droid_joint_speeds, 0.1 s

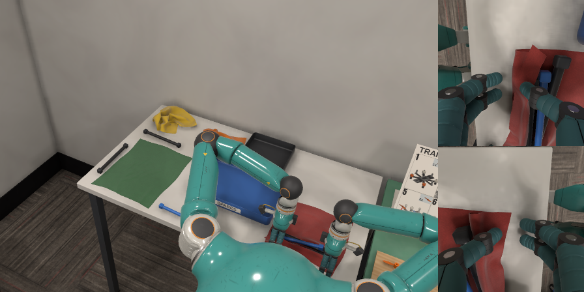R joints 119 67 -76 137 107 -84 -83, 315 -117 21, -17 0 -99, -99 2 17, 22, tips 0 -20 145, 12 19 147, -12 19 147. L joints 127 55 -77 131 -74 84 104, 331 55 43, -8 0 -100, 100 0 -8, 22, tips 0 20 145, 12 -19 147, -12 -19 147. Torso joints 323. Base. Camera -567 -84 1163, 71 29 -64, 42 -91 5

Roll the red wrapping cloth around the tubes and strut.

[-0.03, -0.01, 0.01, 0.02, 0.08, 0.01, 0.01, 0.82, 0.000, 0.000, 0.000, 0.000, 0.000, 0.000, 0.000, 0.000, 0.000, 0.00, 0.00, 0.00, 0.00, 0.00, 0.00, 0.00, 0.83, 0.000, 0.000, 0.000, 0.000, 0.000, 0.000, 0.000, 0.000, 0.000, 0.000, 0.000, 0.000, 0.00]
